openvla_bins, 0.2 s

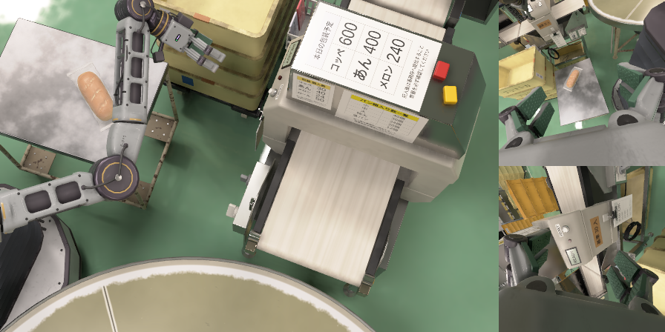R -93 -277 1805, 76 39 51, -32 -46 83, 104. L -804 -316 1713, 70 40 59, -34 91 -22, 112. Camera 2669, 2 -30 -96

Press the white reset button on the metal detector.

140 126 113 118 131 112 236 128 128 128 128 128 128 255
